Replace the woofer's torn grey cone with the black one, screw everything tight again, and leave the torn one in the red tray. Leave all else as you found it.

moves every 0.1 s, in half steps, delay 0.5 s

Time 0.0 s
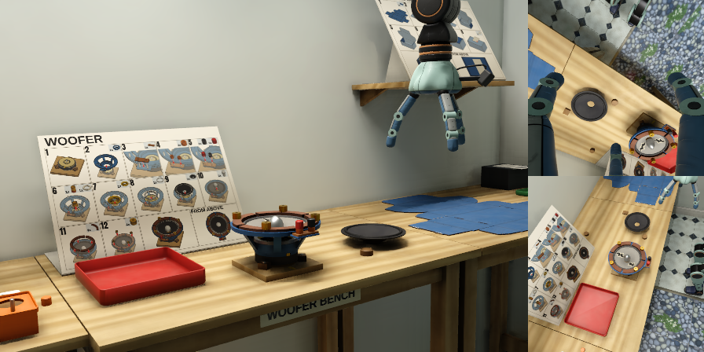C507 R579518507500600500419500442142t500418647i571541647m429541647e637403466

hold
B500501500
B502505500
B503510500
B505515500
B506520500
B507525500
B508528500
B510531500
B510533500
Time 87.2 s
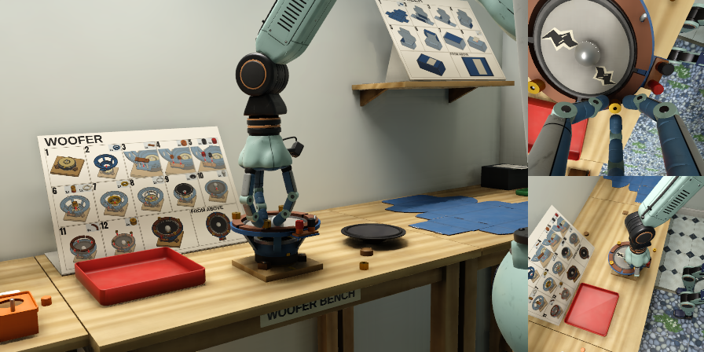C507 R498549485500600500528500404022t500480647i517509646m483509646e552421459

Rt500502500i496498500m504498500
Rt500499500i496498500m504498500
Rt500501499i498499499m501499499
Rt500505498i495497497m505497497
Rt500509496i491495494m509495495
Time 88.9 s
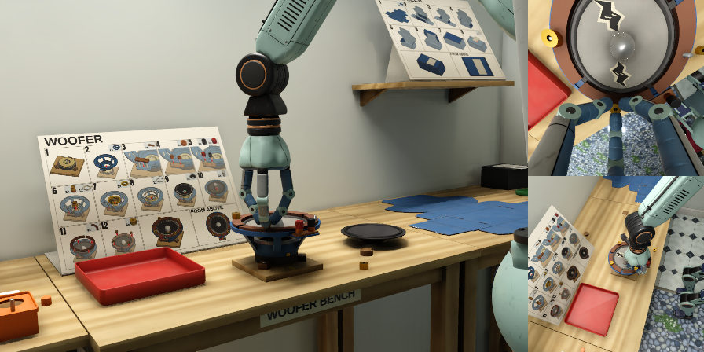C507 R498549485500600500581500441011t500486646i511506646m488507646e552421459

R583472545500588500500
R603488556500600500500
R614498561499604498500
R613504559499604498500
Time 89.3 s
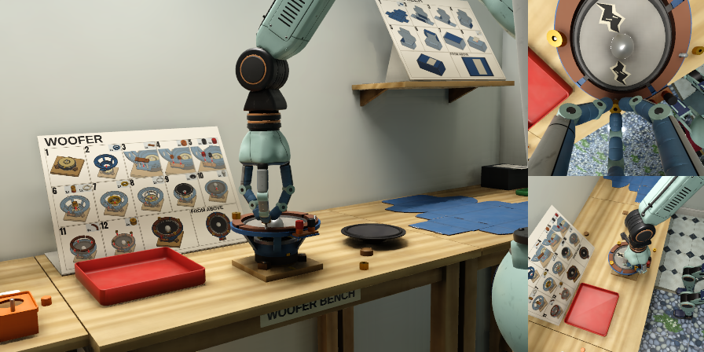C507 R498546485500600500580500440011t500486646i511506646m487507646e554420458

R606526556500606500500
R593552550502606499500
R562586534501602497500
R533610519499600498500
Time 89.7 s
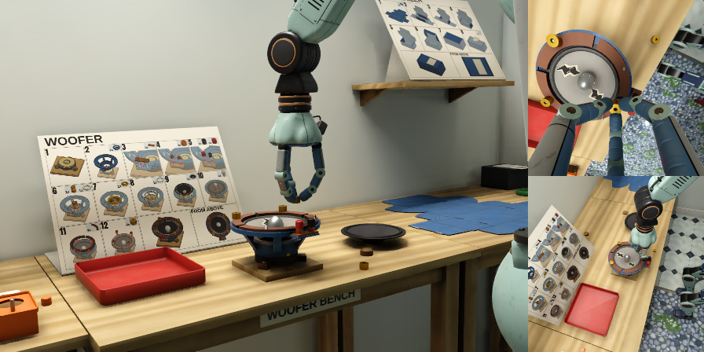C507 R515539494499600500531500405011t500486646i511507646m487507646e565413459

R514614508500578500500
R504598502502548499500i492494495m509494495
R500568500502524499500
R499540498
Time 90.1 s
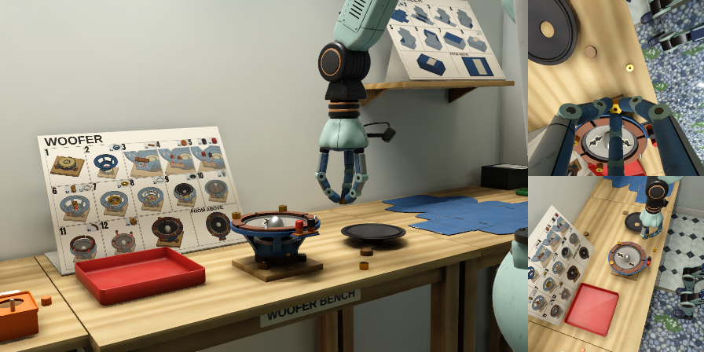C507 R538545507499600500454499411011t500486646i511507646m487507646e573413465

R500516500
R500504500
hold
hold
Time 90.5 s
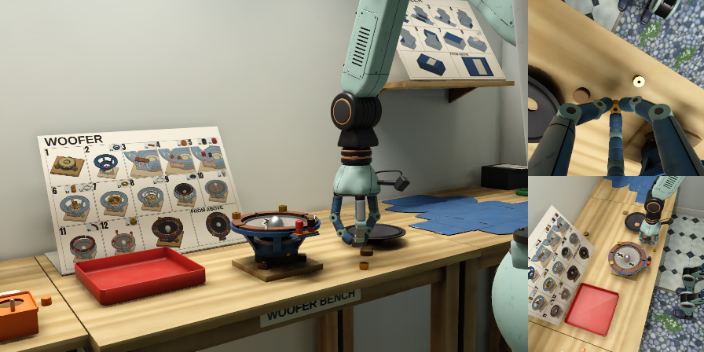C507 R543568509500600499412500452011t500486646i511507646m487507646e565426479

Rt500504498i496497498m504497498
Rt500499500i499500500m501500500
Rt500498500i502501500m498501500
Rt500496500i504502500m496502500
